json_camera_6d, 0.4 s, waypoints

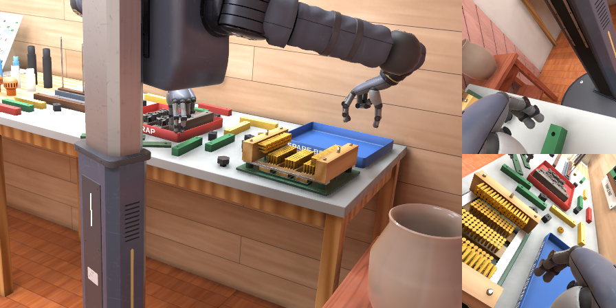R 367 -95 1602, -6 95 32, -82 -23 53, 70, tips 15 4 125, 24 89 126, 7 90 126, -10 41 66, -21 39 60. L -166 -88 1704, -6 95 31, -34 -32 89, 70, tips 15 -4 125, 24 -89 126, 6 -89 126, -10 -40 66, -22 -39 59. Base. Camera 561, 6 -94 -32
{"right": {"position": [0.367, -0.095, 1.602], "rotation": [-0.576, 0.232, -0.784, -0.816, -0.228, 0.531], "gripper": 0.070, "thumb": [0.015, 0.004, 0.125], "index": [0.024, 0.089, 0.126], "middle": [0.007, 0.090, 0.126], "ring": [-0.010, 0.041, 0.066], "little": [-0.021, 0.039, 0.060]}, "left": {"position": [-0.166, -0.088, 1.704], "rotation": [-0.939, 0.055, -0.339, -0.339, -0.315, 0.886], "gripper": 0.070, "thumb": [0.015, -0.004, 0.125], "index": [0.024, -0.089, 0.126], "middle": [0.006, -0.089, 0.126], "ring": [-0.010, -0.040, 0.066], "little": [-0.022, -0.039, 0.059]}, "base": [0.000, 0.000, 0.000]}

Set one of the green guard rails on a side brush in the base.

{"right": {"position": [0.366, -0.095, 1.602], "rotation": [-0.576, 0.232, -0.784, -0.816, -0.228, 0.532], "gripper": 0.070, "thumb": [0.015, 0.004, 0.125], "index": [0.024, 0.090, 0.125], "middle": [0.007, 0.090, 0.126], "ring": [-0.010, 0.041, 0.065], "little": [-0.021, 0.039, 0.060]}, "left": {"position": [-0.282, -0.075, 1.743], "rotation": [-0.994, -0.027, -0.105, -0.091, -0.320, 0.943], "gripper": 0.071, "thumb": [0.015, -0.003, 0.125], "index": [0.024, -0.089, 0.126], "middle": [0.006, -0.089, 0.126], "ring": [-0.010, -0.040, 0.065], "little": [-0.021, -0.039, 0.060]}, "base": [0.000, 0.000, 0.000]}
